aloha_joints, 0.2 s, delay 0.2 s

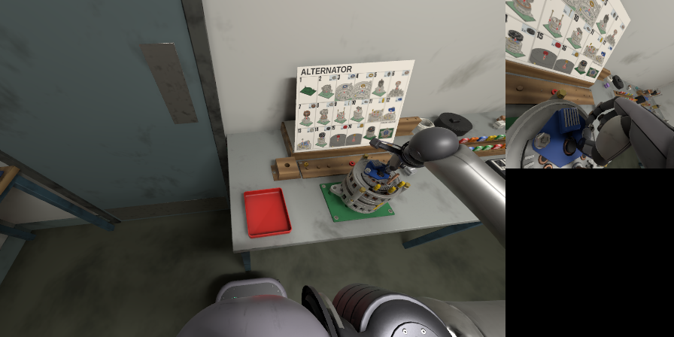R joints 101 101 85 117 -120 -83 66, 400 -440 166, -4 4 -100, 65 -76 -6, 0, tips 13 29 90, 17 47 91, 5 37 53, -8 35 48. Torso joints 810. Base. Head -6 54. Camera 124 -8 612, 58 -6 -81, -10 -100 0
[1.762, 1.758, 1.488, 2.051, -2.092, -1.440, 1.158, 0.00, 0.013, 0.029, 0.090, 0.017, 0.047, 0.091, 0.005, 0.037, 0.053, -0.008, 0.035, 0.048, 0.810, 0.000, 0.000, 0.000, -0.098, 0.949]

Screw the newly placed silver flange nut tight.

[1.738, 1.842, 1.521, 1.999, -1.890, -1.192, 0.605, 0.04, 0.014, 0.026, 0.090, 0.018, 0.050, 0.091, 0.005, 0.036, 0.055, -0.008, 0.034, 0.048, 0.809, 0.000, 0.000, 0.000, -0.097, 0.948]
